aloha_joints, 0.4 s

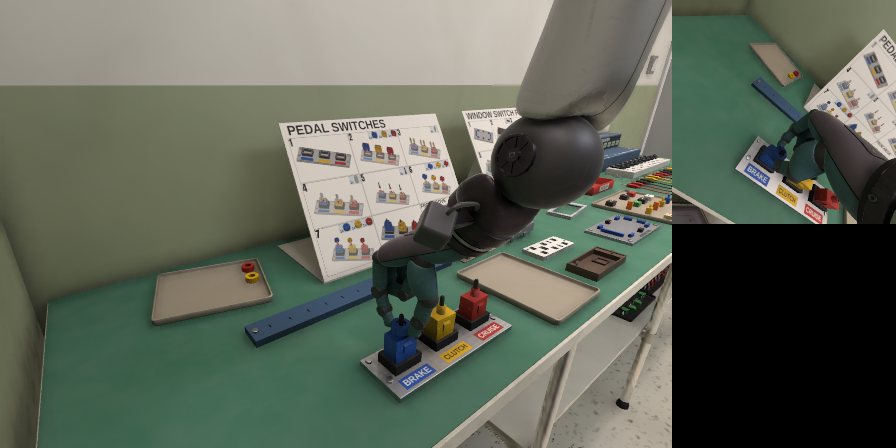R joints 48 43 17 135 -4 -31 -18, 392 -149 68, 0 0 -100, 96 -28 0, 9, tips 12 29 125, 18 61 126, 6 45 70, -10 42 62, -21 41 55. Torso joints 765. Base. Camera 265 191 330, 50 -78 -36, -84 -54 0
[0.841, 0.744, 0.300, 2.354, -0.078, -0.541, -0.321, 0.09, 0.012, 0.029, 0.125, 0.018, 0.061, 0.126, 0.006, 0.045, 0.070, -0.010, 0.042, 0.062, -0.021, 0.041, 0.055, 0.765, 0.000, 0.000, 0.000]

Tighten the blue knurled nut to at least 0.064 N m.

[0.841, 0.744, 0.300, 2.354, -0.077, -0.541, -0.321, 0.14, 0.017, 0.024, 0.125, 0.014, 0.066, 0.126, 0.006, 0.045, 0.069, -0.010, 0.042, 0.062, -0.021, 0.041, 0.055, 0.765, 0.000, 0.000, 0.000]
